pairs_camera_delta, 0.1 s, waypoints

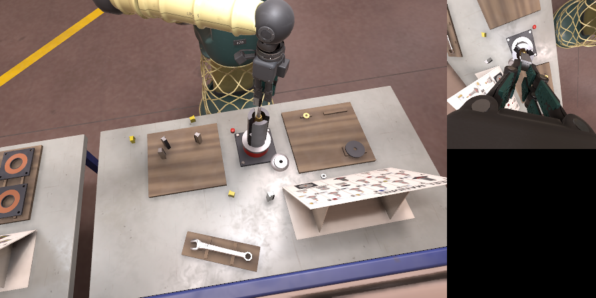R 118 -164 777, 6 45 89, 44 -82 38, 13. Base. Camera 993, -6 -45 -89

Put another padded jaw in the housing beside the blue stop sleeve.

position x=+30 y=+8 z=+3 rotation rx=-0.4 ry=+0.0 rz=-0.5 grip=-5 | base forward=+0 left=+0 turn_left=+0.0
